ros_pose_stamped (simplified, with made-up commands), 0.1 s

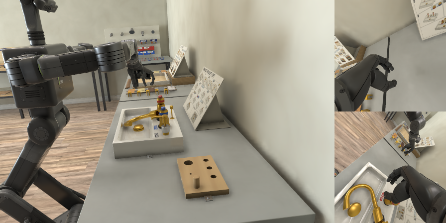R 391 121 244, 11 -5 -99, -1 100 -6, 30, tips 15 24 124, 24 69 125, 6 69 125, -10 40 66, -22 39 59. L 461 544 150, 1 0 -100, -92 -39 0, 29, tips 15 -25 125, 23 -69 125, 7 -69 125, -10 -40 66, -21 -39 60. Base. Camera 453 -1130 519, 7 94 -33, 99 -10 -6
right_pose: {position: {x: 0.3909, y: 0.1214, z: 0.2438}, orientation: {x: -0.009, y: 0.998, z: -0.027, w: 0.056}}
right_gripper: {position: 0.0299}
right_thumb: {thumb_x: 0.0148, thumb_y: 0.0244, thumb_z: 0.1244}
right_index: {index_x: 0.0235, index_y: 0.0694, index_z: 0.1251}
right_middle: {middle_x: 0.0064, middle_y: 0.0692, middle_z: 0.1254}
right_ring: {ring_x: -0.0095, ring_y: 0.0403, ring_z: 0.0662}
right_little: {little_x: -0.0215, little_y: 0.0390, little_z: 0.0594}
left_pose: {position: {x: 0.4610, y: 0.5437, z: 0.1503}, orientation: {x: -0.834, y: 0.551, z: -0.003, w: 0.001}}
left_gripper: {position: 0.0292}
left_thumb: {thumb_x: 0.0148, thumb_y: -0.0249, thumb_z: 0.1247}
left_index: {index_x: 0.0235, index_y: -0.0689, index_z: 0.1252}
left_middle: {middle_x: 0.0066, middle_y: -0.0693, middle_z: 0.1253}
left_ring: {ring_x: -0.0097, ring_y: -0.0397, ring_z: 0.0656}
left_little: {little_x: -0.0215, little_y: -0.0389, little_z: 0.0598}
base: {forward: 0.0000, left: 0.0000, turn_left: 0.000}

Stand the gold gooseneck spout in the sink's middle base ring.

right_pose: {position: {x: 0.3922, y: 0.1197, z: 0.2438}, orientation: {x: -0.008, y: 0.998, z: -0.027, w: 0.056}}
right_gripper: {position: 0.0300}
right_thumb: {thumb_x: 0.0148, thumb_y: 0.0246, thumb_z: 0.1244}
right_index: {index_x: 0.0239, index_y: 0.0687, index_z: 0.1255}
right_middle: {middle_x: 0.0063, middle_y: 0.0695, middle_z: 0.1256}
right_ring: {ring_x: -0.0095, ring_y: 0.0404, ring_z: 0.0662}
right_little: {little_x: -0.0214, little_y: 0.0389, little_z: 0.0594}
left_pose: {position: {x: 0.4618, y: 0.5425, z: 0.1506}, orientation: {x: -0.834, y: 0.551, z: -0.001, w: 0.002}}
left_gripper: {position: 0.0290}
left_thumb: {thumb_x: 0.0150, thumb_y: -0.0249, thumb_z: 0.1248}
left_index: {index_x: 0.0234, index_y: -0.0683, index_z: 0.1252}
left_middle: {middle_x: 0.0066, middle_y: -0.0686, middle_z: 0.1252}
left_ring: {ring_x: -0.0098, ring_y: -0.0406, ring_z: 0.0649}
left_little: {little_x: -0.0213, little_y: -0.0389, little_z: 0.0599}
base: {forward: -0.0283, left: 0.0402, turn_left: 0.000}
